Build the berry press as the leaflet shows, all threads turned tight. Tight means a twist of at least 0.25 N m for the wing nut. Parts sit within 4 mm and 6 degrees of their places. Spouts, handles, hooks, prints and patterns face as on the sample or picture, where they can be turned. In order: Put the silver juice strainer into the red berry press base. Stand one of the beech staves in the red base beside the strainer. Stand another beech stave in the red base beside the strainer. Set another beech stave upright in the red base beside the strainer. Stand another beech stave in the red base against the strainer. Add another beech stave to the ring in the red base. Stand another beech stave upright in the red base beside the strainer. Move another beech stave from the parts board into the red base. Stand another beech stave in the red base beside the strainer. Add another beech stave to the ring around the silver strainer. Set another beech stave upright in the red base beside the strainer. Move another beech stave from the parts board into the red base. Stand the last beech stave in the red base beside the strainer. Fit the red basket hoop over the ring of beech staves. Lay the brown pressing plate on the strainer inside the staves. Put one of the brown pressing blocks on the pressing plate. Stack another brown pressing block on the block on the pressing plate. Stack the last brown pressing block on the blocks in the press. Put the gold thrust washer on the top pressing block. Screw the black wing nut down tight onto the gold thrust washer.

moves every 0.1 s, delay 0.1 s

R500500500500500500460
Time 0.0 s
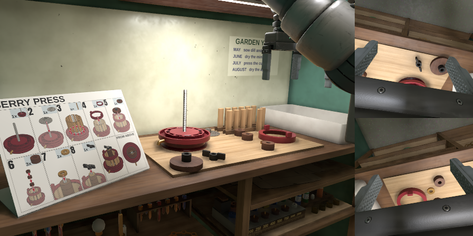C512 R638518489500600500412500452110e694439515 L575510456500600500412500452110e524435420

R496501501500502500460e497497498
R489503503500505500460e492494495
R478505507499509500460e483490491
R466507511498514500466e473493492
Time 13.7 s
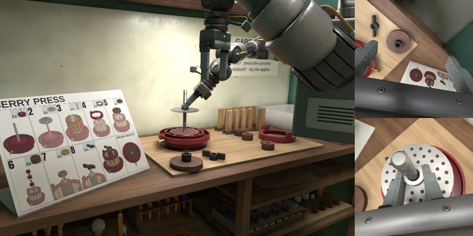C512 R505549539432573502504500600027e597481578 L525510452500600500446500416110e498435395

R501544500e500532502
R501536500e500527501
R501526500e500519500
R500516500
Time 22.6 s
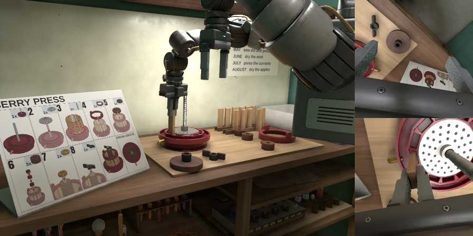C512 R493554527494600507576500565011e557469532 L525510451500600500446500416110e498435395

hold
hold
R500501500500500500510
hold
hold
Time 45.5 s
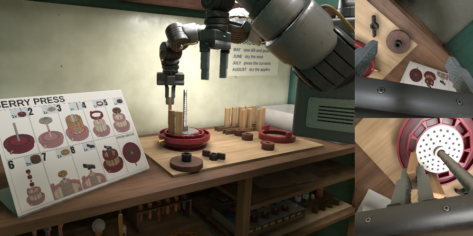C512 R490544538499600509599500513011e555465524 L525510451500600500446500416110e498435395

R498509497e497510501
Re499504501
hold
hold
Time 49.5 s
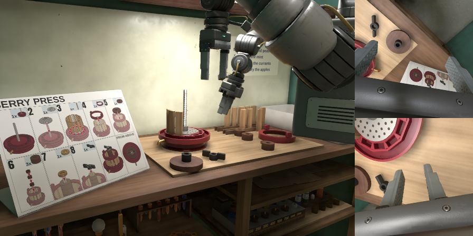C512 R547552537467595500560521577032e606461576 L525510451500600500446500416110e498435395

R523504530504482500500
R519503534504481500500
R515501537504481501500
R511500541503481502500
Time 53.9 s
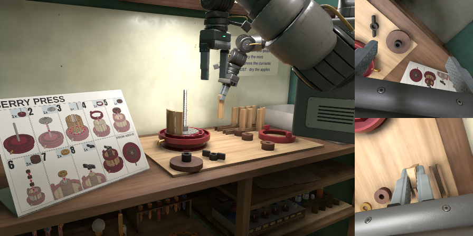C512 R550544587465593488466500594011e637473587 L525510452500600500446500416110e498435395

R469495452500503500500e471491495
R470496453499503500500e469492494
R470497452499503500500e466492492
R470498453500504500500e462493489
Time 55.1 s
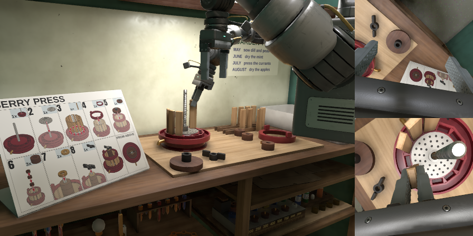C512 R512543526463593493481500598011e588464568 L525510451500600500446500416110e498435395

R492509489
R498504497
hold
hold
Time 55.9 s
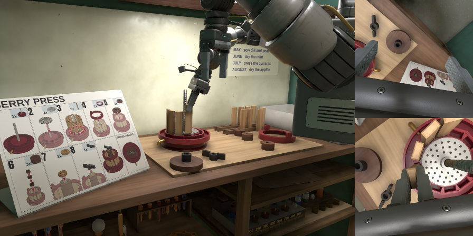C512 R509547521463593493483500599011e581466563 L525510451500600500446500416110e498435395

R500509500
R500511500
R500512500
R500511500
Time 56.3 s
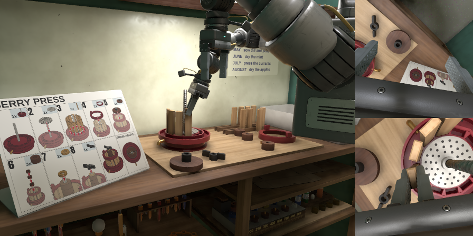C512 R509551521463593494484500599011e580469563 L525510451500600500446500416110e498435395

R500508500
hold
hold
hold
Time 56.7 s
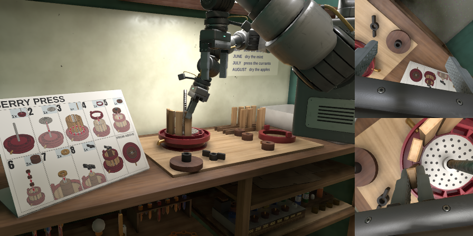C512 R509554521463593494484500599011e579471563 L525510451500600500446500416110e498435395

hold
R500501500500500500510
hold
hold
hold
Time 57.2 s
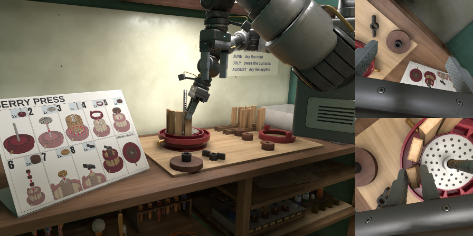C512 R509554521463593494484500599021e579471563 L525510452500600500446500416110e498435395

R500495500
R500487500
R501474501498500501500
R501460502495500503500
R513462508495499503511
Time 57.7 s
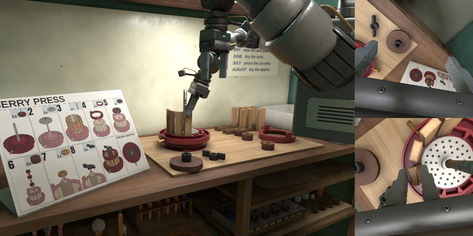C512 R508549521462592493484501599021e581468564 L525510451500600500446500416110e498435395

R533480517497497501500e538489522
R547497523499496499500e544496526
R552504526501496497500
R552508526502496496500
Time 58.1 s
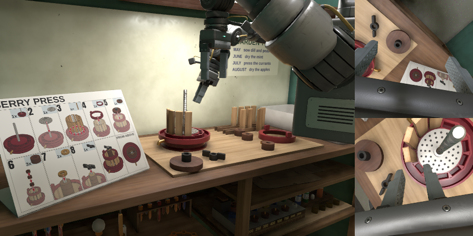C512 R520539528461591487480505598032e596463573 L525510451500600500446500416110e498435395

R551508525502495496500
R550508526503495496500
R549508529503495496500e547505514
R547507533502496495500e547506511
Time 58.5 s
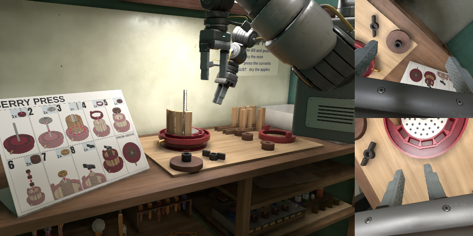C512 R542542539466593488474503597032e616466582 L525510451500600500446500416110e497435395

R545505536502496495500e547508509
R542504539502495495500e544509506
R538503542501495494500
R534501546501496493500
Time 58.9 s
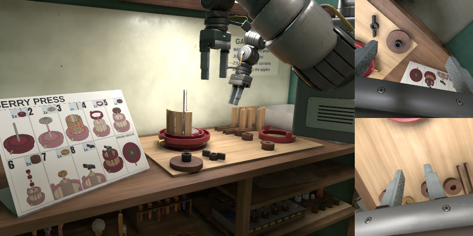C512 R564544557474596489467502594032e641471586 L525510452500600500446500416110e497435395

R531500549501496493500
R527502550501495494500e516496497
R524505551501495495500e512494497
R521509551501495498500
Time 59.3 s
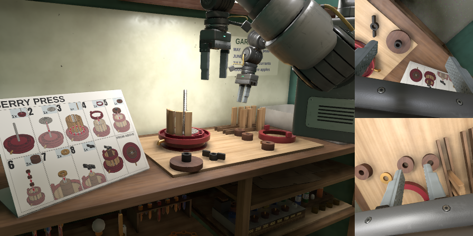C512 R575545575482598488461505592032e648472586 L525510452500600500446500416110e498435395

R518517549502495502500
R513521541502496504500
R507518528502497505500
R502512515502498504500
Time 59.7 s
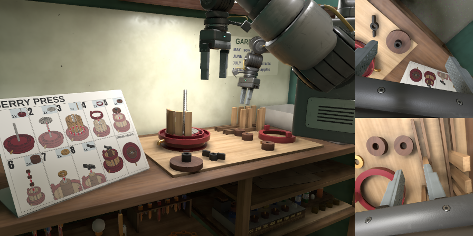C512 R583551595482597487455503589032e654476587 L525510452500600500446500416110e498435395

hold
hold
hold
hold
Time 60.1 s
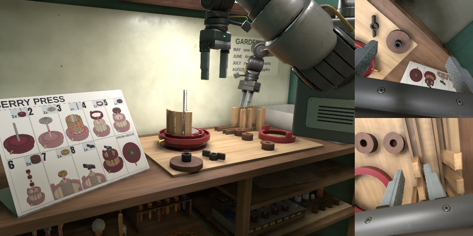C512 R584554599478597489453500588032e656478587 L525510451500600500446500416110e498435395

R499507501
R499514502
R499520501
R499522501
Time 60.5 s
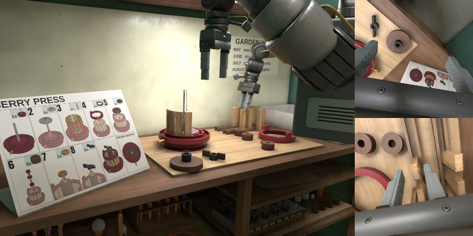C512 R583558599478597489453500588032e655480587 L525510451500600500446500416110e498435395

R500516501
R500509500
hold
hold
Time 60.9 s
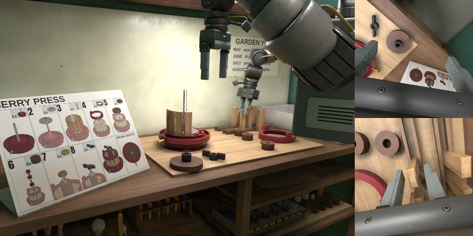C512 R583564599478597489453500588032e654482588 L525510452500600500446500416110e498435395

R500500500
R500500500500500500468
hold
hold
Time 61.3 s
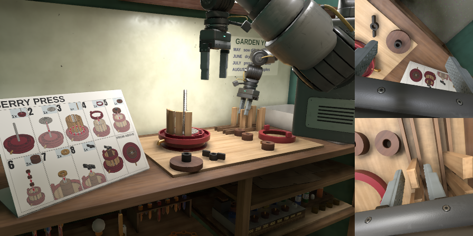C512 R583564599478597489453500588022e655482588 L525510452500600500446500416110e498435395

hold
hold
hold
R500496500
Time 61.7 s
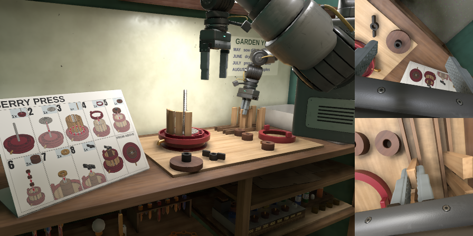C512 R583564599478597489453500588011e654482588 L525510452500600500446500416110e498435395

R500488500
R496476499500499500500
R490463497500496499500
R479460493500493499500
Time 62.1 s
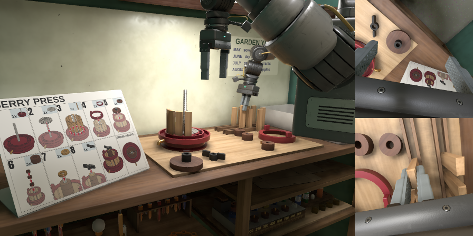C512 R582557599478597488452500588011e655480587 L525510452500600500446500416110e498435395

R465467488500491500500
R455478485500490500500
R450487483500490500500
R449493483500490500500
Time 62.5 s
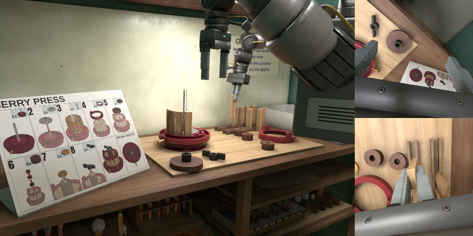C512 R566544594481597486440500580011e641471587 L525510451500600500446500416110e498435395

R449497482500491500500e449489491
R449498480500491500500e449490488
R450498478500491501500
R451498476500491501500
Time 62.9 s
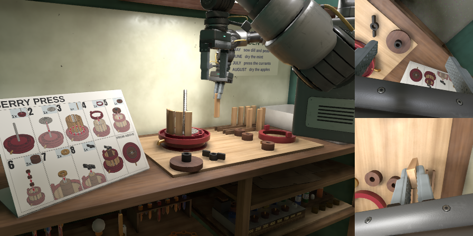C512 R544542585483597483430500571011e619466583 L525510452500600500446500416110e498435395

R452498475500491500500
R454498473500490500500
R455498470501490501500
R456498467501491501500
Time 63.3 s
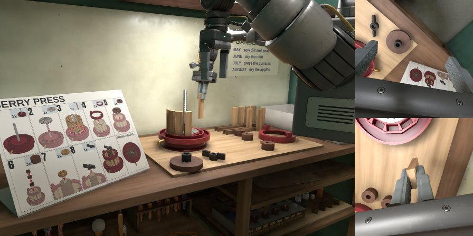C512 R524542574486597481420500560011e597465574 L525510452500600500446500416110e498435395

R458498466500491500500
R459498466500491500500
R459500464500491501500
R460503464500490501500
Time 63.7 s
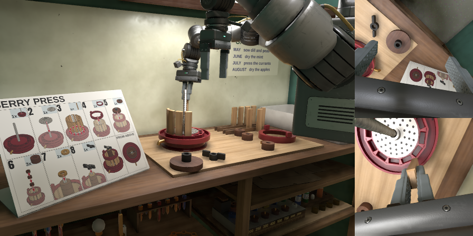C512 R504541557489597479412500547011e573466556 L525510452500600500446500416110e498435395

R461506466500490500500
R469509473500491500500
R481513482500493500500
R491511493500496501500
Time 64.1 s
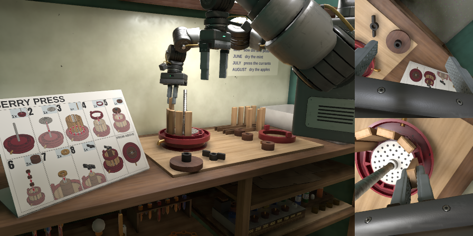C512 R491544545492597478407500536011e561470541 L525510451500600500446500416110e498435395

hold
hold
hold
hold
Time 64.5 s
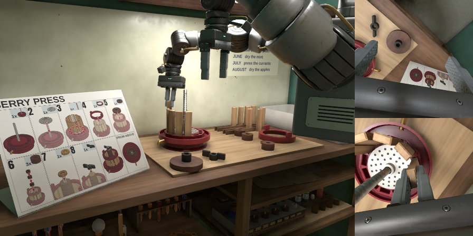C512 R490547545491597477406500534011e559473538 L525510452500600500446500416110e498435395

R500503499
R500507500500500499500
R500509501
R500509500
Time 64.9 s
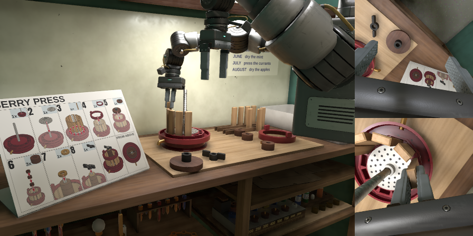C512 R490548544492597477406500534011e558474538 L525510452500600500446500416110e498435395

R500510500
R500512500
R500510500
R500507500
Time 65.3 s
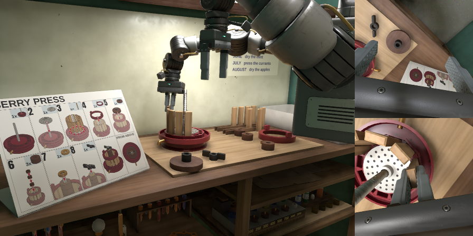C512 R490553544492597477406501534011e558476538 L525510451500600500446500416110e498435395

R500504500
hold
hold
hold
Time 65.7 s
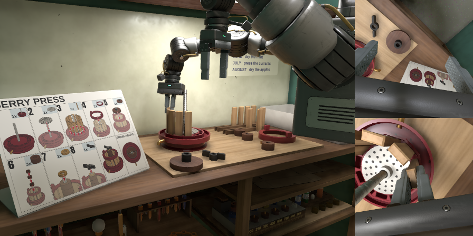C512 R490554544492597477406500534011e558477539 L525510451500600500446500416110e498435395

R500501500500500500510
hold
hold
hold
R500499500
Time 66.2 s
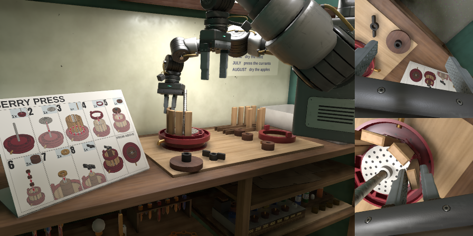C512 R490555544492597477406500534021e558477539 L525510452500600500446500416110e498435395

R501492500
R501483500
R500468500500502500500
R502457502500504500511
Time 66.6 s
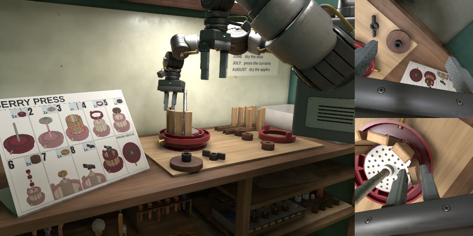C512 R490550544492597477406500534021e558475539 L525510452500600500446500416110e498435395

R512457509499506501500
R524468519499508501500
R534484528498510501500
R539500532498510501500
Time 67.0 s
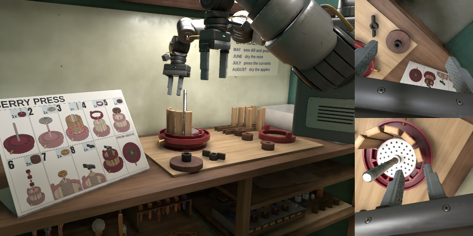C512 R496534550488597478410499544032e565463544 L525510451500600500446500416110e497435395

R541507534498509501500
R541507533499509501500
R541507532499509501500
R541507532498509501500
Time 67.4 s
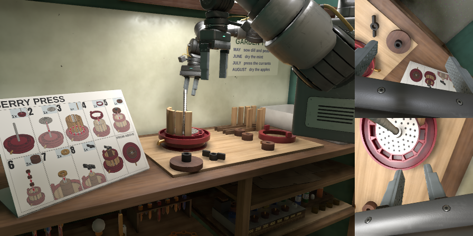C512 R514536564483596478417499556032e585462565 L525510452500600500446500416110e497435395

R541507533498509501500
R541508533499509500500
R540508533499509500500
R540508533499510501500
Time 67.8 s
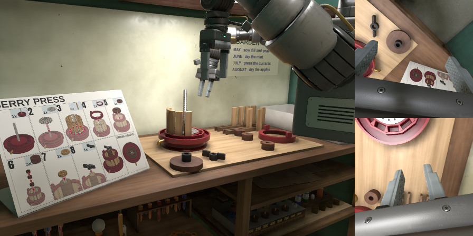C512 R534540581478595478427499568032e609466580 L525510452500600500446500416110e497435395

R541507532499510501500
R541507532499509501500
R541508533498509501500
R541508533498509501500
